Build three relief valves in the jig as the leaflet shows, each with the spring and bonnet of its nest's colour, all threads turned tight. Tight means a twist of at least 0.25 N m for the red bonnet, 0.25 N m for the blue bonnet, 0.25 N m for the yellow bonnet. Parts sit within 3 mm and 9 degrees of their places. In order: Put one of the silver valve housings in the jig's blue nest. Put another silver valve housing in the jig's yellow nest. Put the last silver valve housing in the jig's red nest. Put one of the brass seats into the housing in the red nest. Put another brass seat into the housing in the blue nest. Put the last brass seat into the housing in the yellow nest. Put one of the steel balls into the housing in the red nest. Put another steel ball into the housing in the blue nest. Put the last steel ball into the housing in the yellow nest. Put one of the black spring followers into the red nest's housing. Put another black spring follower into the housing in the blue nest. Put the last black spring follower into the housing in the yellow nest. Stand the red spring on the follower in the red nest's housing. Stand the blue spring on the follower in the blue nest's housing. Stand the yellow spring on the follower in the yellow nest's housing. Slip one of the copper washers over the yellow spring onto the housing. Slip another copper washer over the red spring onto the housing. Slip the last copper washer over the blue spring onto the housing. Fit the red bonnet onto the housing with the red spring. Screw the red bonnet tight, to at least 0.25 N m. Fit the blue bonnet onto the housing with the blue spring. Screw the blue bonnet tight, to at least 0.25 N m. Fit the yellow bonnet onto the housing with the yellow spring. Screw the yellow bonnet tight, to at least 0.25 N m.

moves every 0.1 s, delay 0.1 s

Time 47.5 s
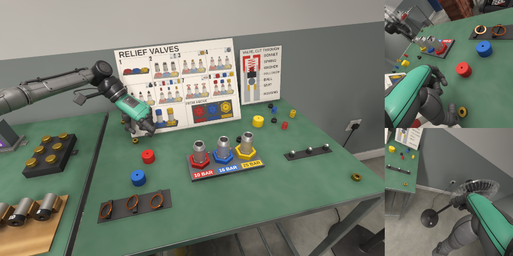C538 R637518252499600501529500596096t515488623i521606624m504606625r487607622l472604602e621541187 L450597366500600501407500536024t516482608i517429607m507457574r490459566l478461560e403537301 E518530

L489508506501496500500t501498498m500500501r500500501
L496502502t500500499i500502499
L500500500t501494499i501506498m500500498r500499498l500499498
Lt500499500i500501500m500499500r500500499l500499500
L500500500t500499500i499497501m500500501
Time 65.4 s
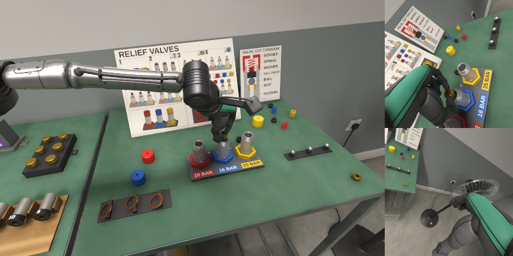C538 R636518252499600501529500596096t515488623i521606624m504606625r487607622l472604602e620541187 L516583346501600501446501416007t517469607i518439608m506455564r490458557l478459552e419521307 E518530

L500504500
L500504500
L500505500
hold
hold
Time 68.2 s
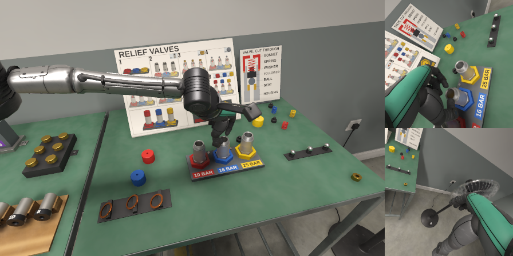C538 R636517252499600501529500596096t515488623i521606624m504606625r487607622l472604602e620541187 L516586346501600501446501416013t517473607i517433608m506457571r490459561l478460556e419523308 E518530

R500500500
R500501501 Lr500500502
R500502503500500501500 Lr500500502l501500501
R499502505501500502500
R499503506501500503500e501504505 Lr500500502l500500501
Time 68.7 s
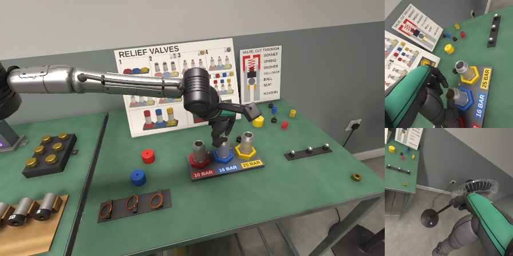C538 R637518253499600501529500596096t515488623i521606624m504606625r487607622l472604602e621542188 L516586346501600501446501416013t517473607i517433608m506457574r490459564l478460558e419523308 E518530

R499505508501499503500
R498505510501499503500
R498506511501499504500e501504505
R497506513502499504500e501505506
R496507515502499505500e501506507
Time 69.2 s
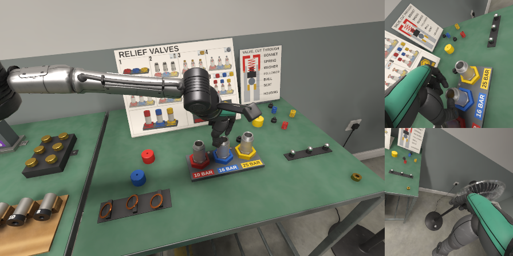C538 R636521258493600502528500596096t515488623i521606624m504606625r487607622l472604602e621543190 L516586346501600501446501416013t517473607i517433608m506457574r490459566l478460559e419523308 E518530

R495508517501499505500e501506508
R494507519501498505500e502504512
R492507521502498506500e502503512
R490507523502498506500e502503513
R488507525502497506500e502503514
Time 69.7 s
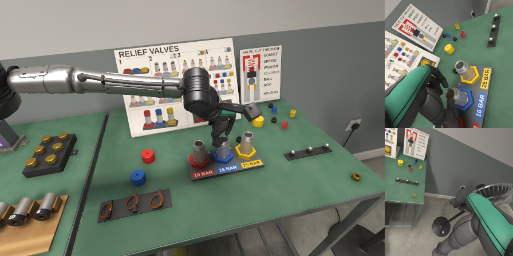C538 R632525267483598504526500597096t515488623i521606624m504606625r487607622l472604602e622545195 L516586346501600501446501416013t517473607i517433608m506457574r490459566l478460559e419523308 E518530

R487506526501497506500e502501516
R485505527501497505500e501502515
R483505529501497504500e501501517
R482505530501497504500e501500518
R481505532501497503500e501498519
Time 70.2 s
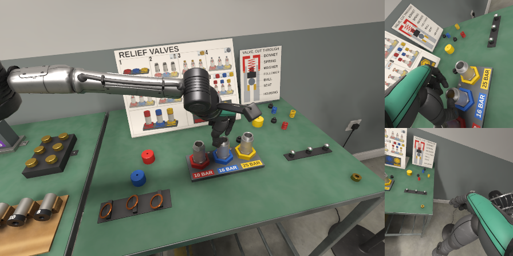C538 R625528282473596504520501598096t515488623i521606624m504606625r487607622l472604602e623546203 L516586347501600501446501416013t517473607i517433608m506457574r490459566l478460559e419523308 E518530

R479504532500497502500e501496519
R478504531500498501500e501493518
R477503530500498500500e500492517
R476502529500498500500e499490518
R476502528500498499500e499487516
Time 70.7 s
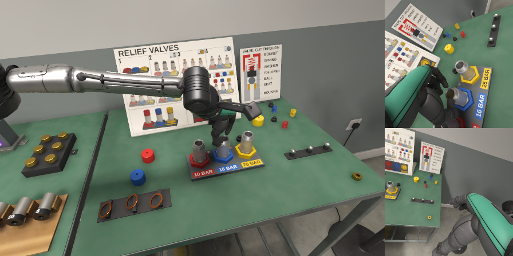C539 R613530298469595502515502599096t515488623i521606624m504606625r487607622l472604602e623543213 L516586346501600501446501416013t517473607i517433608m506457574r490459566l478460559e419523308 E518530

R477502526499499498500e499485514
R478502524499499497500e499483513
R480502522499500496500e498483512
R482502520499500496500e497482512
R484501518500501496500e497480509
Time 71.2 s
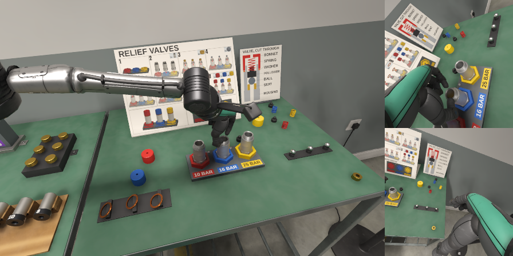C538 R601532313474596499513504599096t515488623i521606624m504606625r487607622l472604602e622535222 L516586346501600501446501416013t517473606i517433608m506457574r490459566l478460559e419523308 E518530

R487502515500502495500e497480507
R491502513499502494500e497480506
R494501512499502494500e497481505
R496501510500503494500e496482503 Le500499500
R499500508500503494500e496482501 L500498500
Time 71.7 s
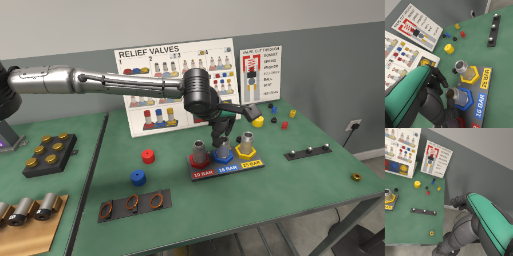C538 R596533321483598498516505599096t515488623i521606624m504606625r487607622l472604602e620524226 L516586346501600500446501416013t517473607i517433608m506457574r490459566l478460559e419523308 E518530

R501501507500503495500e496483500
R503500506500504495500e496483498
R505500504500504495500e496485498
R506499503501504495500e497487496
R507498503501504496500e497488497
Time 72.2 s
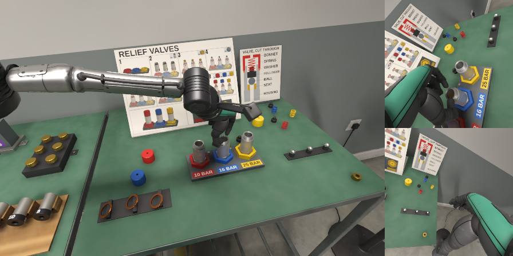C538 R597533325492600499523503597096t515488623i521606624m504606625r487607622l472604602e618515226 L516586346501600501446501416013t517473607i517433608m506457574r490459566l478460559e419522308 E518530

R507498501500503497500e497490498
R506499501500503497500e497491498
R506499501500502497500e498494498
R505498500500502498500e498494499
R503499500e499496498
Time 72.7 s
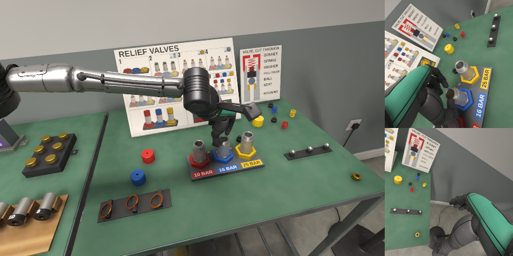C538 R601533326499600500529501596096t515488623i521606624m504606625r487607622l472604602e616509225 L516586346501600501446501416013t517473607i517433608m506457574r490459566l478460559e419522308 E518530

R501499500501501499500e500499498
Re500499499
hold
R500500500
hold
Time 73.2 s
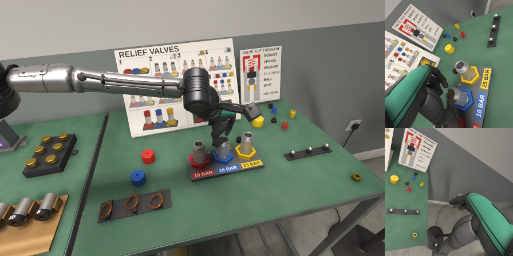C538 R602533326500600500531500595096t515488623i521606624m504606625r487607622l472604602e616508224 L516586347501600501446501416013t517473607i517433608m506457574r490459566l478460559e419522308 E518530

hold
Ri499500500m500495500r500499500
Ri497500500m500471496r500482501l500495503
Ri495500500m501447477r501452490l503467506
Rm502449460r502438461l507440489
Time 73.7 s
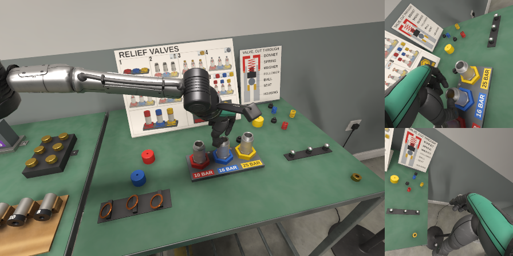C538 R602533326500600500531500595092t515488623i519606624m504586623r488594623l472600605e616509224 L516586347501600501446501416013t517473607i517433608m506457574r490459566l478460559e419522308 E518530

Ri497500500m502470456r502458450l507444460
Rr501484463l502473455
Rm500499490r501498482l501495473
Rm500500497l500502490
R500501499t500502501i500494502r500500495l501500495 L499499500
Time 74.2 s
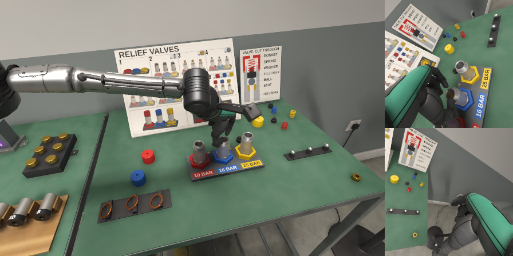C538 R602533326500600500531500595072t515488623i515605624m506544576r490540570l478539563e616509224 L516586347501600501446501416013t517473607i517433608m506457574r490459566l478460559e419522308 E518530

R500513499t500507501i500488501 L490495502500504500500
R500527500t500512501i500486500 L478489505500510500500
R501539500t500514501i500489496 L468487508500513500500
R501546500i500490488 L460488509500513500500
R501551500i501488484e505513495 L456488510500513500500
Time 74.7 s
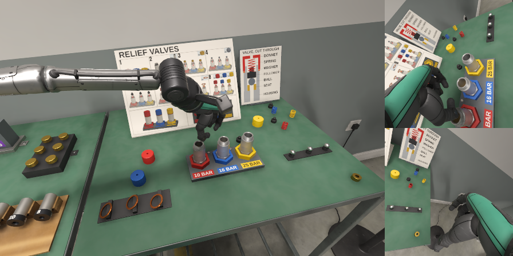C538 R602546326500600500531500595048t515502627i515587623m506544575r490540566l479539559e618513223 L505582349500600501434501425013t517473607i517433608m506457574r490459566l478460559e410523304 E518530

R500553500t500501497i501490487 L454488511499513500500
R501553499t500505493i501490494 L453488511499512500500
R501554500t500510485i500498499 L453489511500513500500
R501554500t500510484i500496500 L453490511500513501500
R501553500t500509489i500498500e501512504 L453489512500513501500
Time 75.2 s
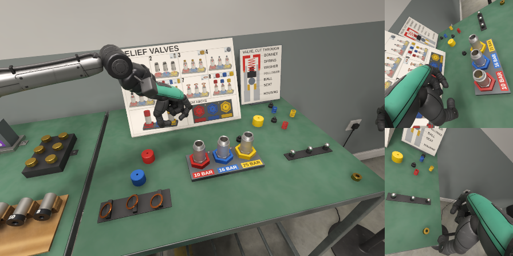C538 R603575326500600500531500595030t516513614i516573608m506544575r490540566l479539559e620521222 L480575355501600501418501442013t517473607i517433608m506457574r490459566l478460559e393527292 E518530

R501549500t501509495e500510506 L453490512500513500500
R500544500501501501500t500503500i501494498m500500499r500501499e500510506 L454490511500513500500
R500537499t500499500i500499500m500499500r500501500 L457491510500513500500
R501528500t501502499i500501500 L463492509500513500500
R501517500500500500500t501506498i501496499m500500499r500500499l500500499 L469494507500513501500
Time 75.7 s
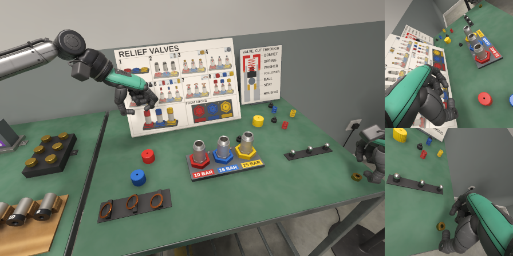C538 R603599326499600500532500595021t516520607i517569607m506543574r490540566l479539559e621527224 L455570361501600501407502463013t517473607i517433608m506457574r490459566l478460559e386530284 E518530

Rt500500499i500501500m500501500r500500501l500500501 L475495506500512501500
Rt500501500l500500501 L486496504500508500500
Rt500500501m500500501r500500501
hold
L500500499500500501500
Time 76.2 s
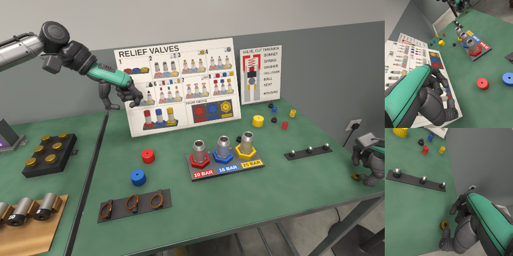C538 R603602326500600500532500595018t517524607i517570607m506544574r490540567l479539560e621528225 L447568363501600501403502477013t517473607i517433608m506457574r490459566l478460559e387530285 E518530

hold
R501502499
R503506498500501500500
R503513498
R501517499
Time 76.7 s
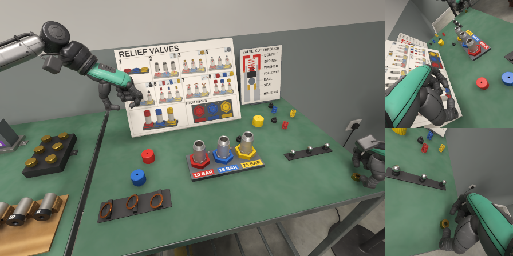C538 R604604326500600500532500595018t517524607i517570607m506544575r490540567l479539560e621529225 L446568363501600501403501477013t517473607i517433608m506457574r490459566l478460559e387530285 E518530

R500513500
R500506501
R499502500
hold
R500502500i500501501
Rt501499500 L500500501
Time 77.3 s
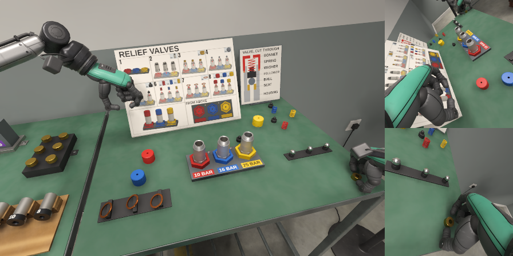C538 R604609326500600500532500595018t516524607i517570607m506544575r490540567l479539560e621531227 L447568363501600501403501477013t517473607i517433608m506457574r490459566l478460559e387530285 E518530

Rt501502500i500499501
R500499499t501505500i500496501
R499497499
R499497499i500495500
Rt500502500i501495500
Ri501495500
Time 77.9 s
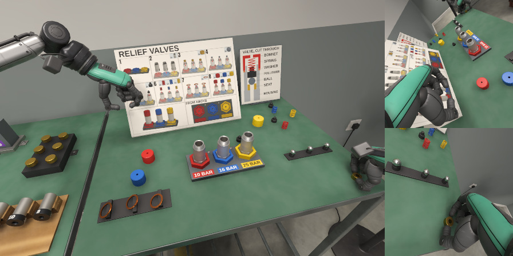C538 R604608325500600500532500595011t517528607i517565608m506544574r490540567l479539560e621531226 L446568363501600501403501477013t517473607i517433608m506457574r490459566l478460559e387530285 E518530

Rt500502500i501495500
Rt500503500i500495500
Rt500500499i500499499
Rt500502498i500497498m500500498r500500498l500500498
Ri501497497m500500497r500500497l501500497
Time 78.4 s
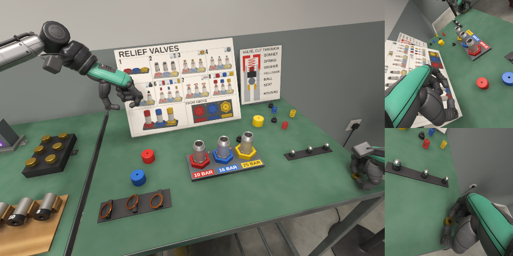C538 R604608325500600500532500595008t517529607i518561608m506544574r490540566l479539560e621530226 L446568363501600501403501477013t517473607i517433608m506457574r490459566l478460559e387530285 E518530

Rt501504499i501496498m500500497r500500497
Ri501495498m500500497r500500497l501501497
Rt500503499m500500497r500500497
Rm500500497r500500497l500500498
Rm500500497r500500497l500500498
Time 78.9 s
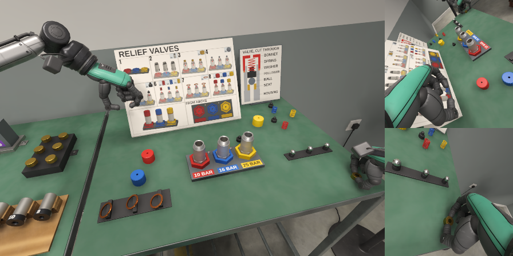C538 R604608325500600500532500595006t518531606i518561608m506544569r490540562l479540555e621530226 L446568363501600501403501477013t517473607i517433608m506457574r490459566l478460559e387530285 E518530

hold
R499498500m500500497r500501498l500501498
R492491503
R482482507e497490508
R471478510m500501499r500501499l500501499e494487516 Le500496500
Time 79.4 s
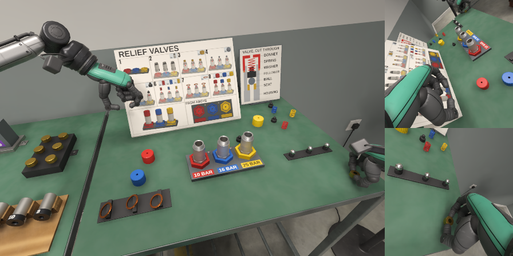C538 R601605326499600500532500595006t518531606i518561608m506544565r490541558l478540553e620530226 L446568363501600501403501477013t517473607i517433608m506457574r490459566l478460559e387530285 E518530

R463478513e491487522
R457480515
R455481516
R454481517
R453482517e480487531
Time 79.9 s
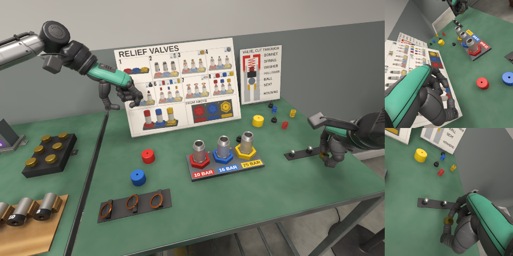C538 R580594334500600500532500595007t518531606i518561608m506545564r490542558l478541552e615524238 L446568363501600501403501477013t517473607i517433608m506457574r490459566l478460559e387529285 E518530

R452484516
R452484516
R452487516
R453487517e470491529
R457489515
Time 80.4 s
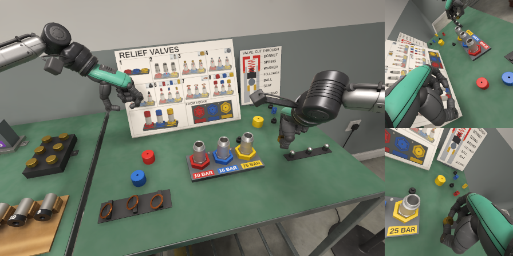C538 R554586344500600500532500595007t518531606i518561608m506545564r490542558l478541552e603520256 L447569363501600501403501477013t517473607i517433608m506457574r490459566l478460559e387529285 E518530

R461491514
R468496511
R476501508
R486501505
hold
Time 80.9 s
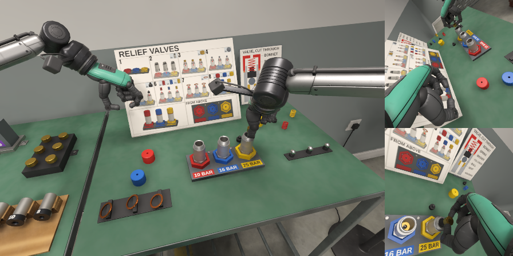C538 R536583350500600500532500595007t518531606i518561608m506545564r490542558l478541552e588518267 L446568363501600501403501477013t517473607i517433608m506457574r490459566l478460559e387529285 E518530

hold
hold
hold
R500502498
R500505498
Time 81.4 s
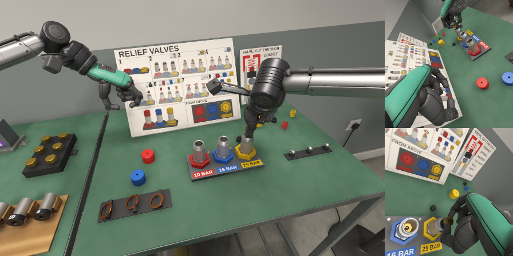C538 R536583350500600500532500595007t518531606i518561608m506545564r490542558l478541552e587518268 L446568363501600501403501477013t517473607i517433608m506457574r490459566l478460559e387529285 E518530

R501505498
R501504499
R500504500e499498500
R500505500
hold
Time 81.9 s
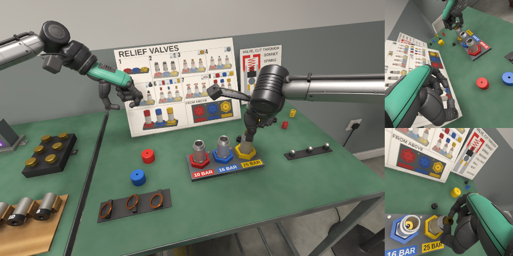C538 R536586350500600500532500595007t518531606i518561608m506545564r490542558l478541552e588518268 L446568363501600501403501477013t517473607i517433608m506457574r490459566l478460559e387529285 E518530

hold
hold
hold
R500499500
hold
hold
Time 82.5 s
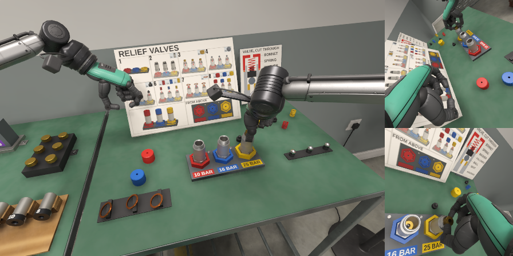C538 R536586350500600500532500595007t518531606i518561608m506545564r490542558l478541552e588518268 L446568363501600501403501477013t517473607i517433608m506457574r490459566l478460559e387529285 E518530

Rt499502499i500496498r500501500
Rt500501500i500499500r500501500
Rt500499500i500501500r500499500
Rt500498500i500501500r500499500
Rt500498500i500502500
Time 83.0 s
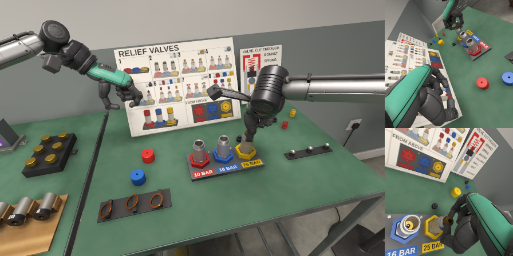C538 R536586350500600500532500595008t518530607i518562609m506545564r490541558l478541552e588518268 L446568363501600501403501477013t517473607i517433608m506457574r490459566l478460559e387529285 E518530

Rt500497500i500502499
Rt500497500i500504500
Rt500499500m500499502r500500502l500500501
Ri500502500m500499505r500498503l501498503
Rm500500506r500499506l501498503
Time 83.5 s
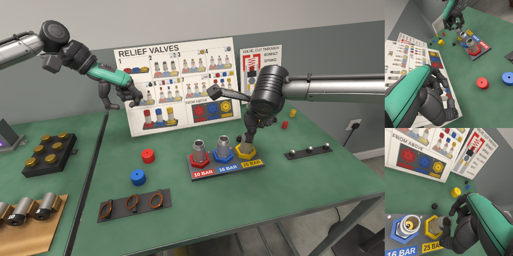C538 R536586350500600500532500595013t518527607i518566608m506544566r490541559l478541553e588518268 L446568363501600501403501477013t517473607i517433608m506457574r490459566l478460559e387529285 E518530

Rm500500506l500499502
Rm500500505l500500502
Rr500500502
R500498500r500500502l500500502
R500488499l500500502
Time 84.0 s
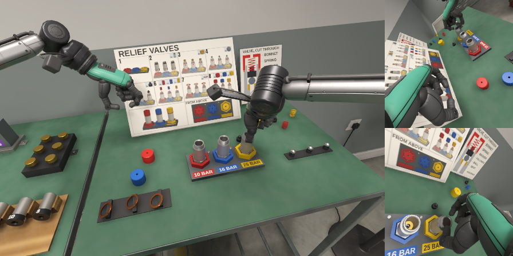C538 R536586350500600500532500595013t518527607i518567608m506544574r490540565l479540556e588518268 L446568363501600501403501477013t517473607i517433608m506457574r490459566l478460559e387529285 E518530

R500479499
R500484500500499500500l500500502
hold
hold
hold
Rt500499501i499501502m500500501
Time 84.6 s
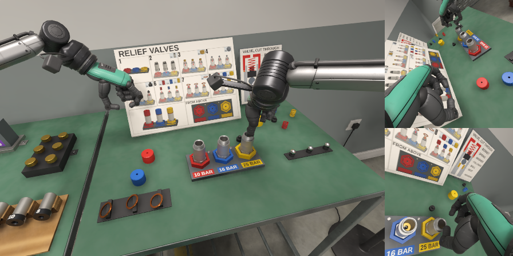C538 R536580350500600500532500595013t518527607i518567608m506544574r490540566l478539559e588516267 L446568363501600501403501477013t517473607i517433608m506457574r490459566l478460559e387529285 E518530

Rt500494509i499509511m499501512
Rt501480516i501523517m498514535
Rt501470515i505532513m499537546
Rt498469506i505525504m501557535
Rt498481500i505511499m502546515
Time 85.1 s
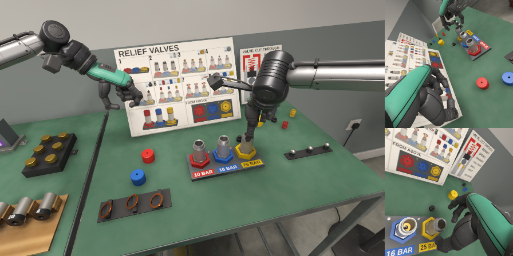C538 R536580350500600500532500595066t519502624i520598626m504568618r490540566l478539559e588516267 L446568363501600501403501477013t517473607i517433608m506457574r490459566l478460559e387529285 E518530

Rt497491499i503504499m502527502
Rt498496499i502505498
hold
Rm500501500
R506500499t500508502i500497500m500494500
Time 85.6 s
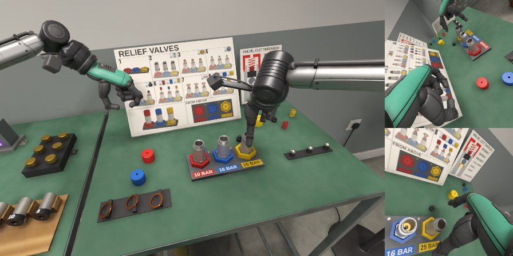C538 R536580350500600500532500595096t515487623i523602626m507606625r490540566l478539559e588516267 L446568363501600501403501477013t517473607i517433608m506457574r490459566l478460559e387529285 E518530

R517500498t500513502i500492500m500489500
R527504497t500514501i500492499m500488500e516501489
R534511496t500510500m500488500e520504486
R538516496i501493499m500488500e521507485
R539520497t500504499i501489500m500488500e521511485
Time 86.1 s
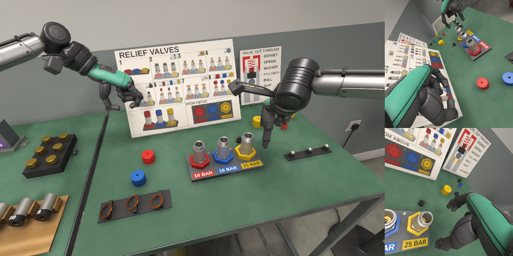C538 R549584349500600500532500595072t515504625i523591625m507590625r490540566l478539559e595518263 L447569363501600501403501477013t517473607i517433608m506457574r490459566l478460559e387529285 E518530

R537518497t500509500i500488500m500488500e519509485
R534518497t500512500i500488500m500488500e516508486
R529514498t500510500i500488500m500488500
R523512497t500510500i500493500m500494500
R516509497t500510500i500495500m500496500
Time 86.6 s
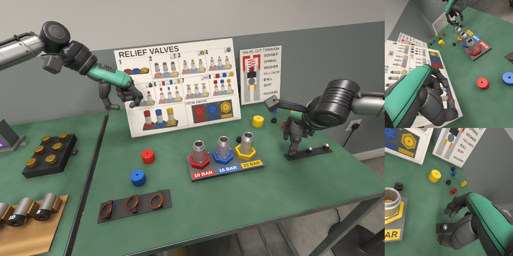C538 R567594347499600500532500595040t515516625i524572625m507571626r490540566l478539559e604522255 L446568363501600501403501477013t517473607i517433608m506457574r490459566l478460559e387529285 E518530

Rt500502499m500497499l501500500
R501500500t500505499i499494499m500495499r500500498l501500498
Rt500503500i500499500m499500500r499500500l500499500
Rt500504500i500499500m500499500
Rt500500501i500502500m500502500r500500501l500500501
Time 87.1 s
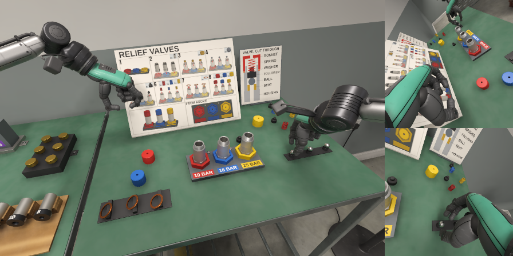C538 R570595346500600500532500595027t515525624i524567625m506567625r490540565l479539559e606524253 L446568363501600501403501477013t517473607i517433608m506457574r490459566l478460559e387529285 E518530

Rt500500501i500501500m500501500
Rt499500500
R499499500t500501499
hold
R500499500
hold
R500500500
R500503500501501501500
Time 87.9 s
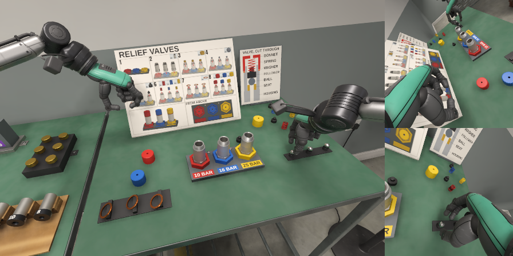C538 R570595346500600500532500595027t515526624i524568625m506568625r490540566l479539559e606524253 L446568363501600501403501477013t517473607i517433608m506457574r490459566l478460559e387529285 E518530

R499507500
R499510500
R500512500
R500510500
R500505500
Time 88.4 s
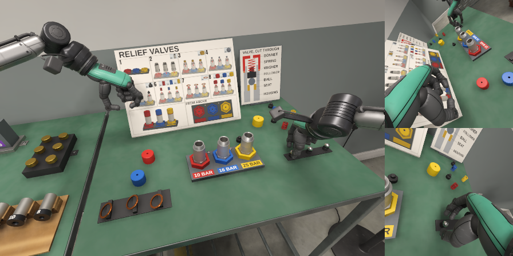C538 R569600347499600501532500595027t515526624i524568625m506568625r490540566l479539559e606526254 L446568363501600501403501477013t517473607i517433608m506457574r490459566l478460559e387529285 E518530

hold
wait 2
R500501500t500503500i500496500m500496500
hold
Ri500495500m500496500
Rt500503500i500495500m500496500
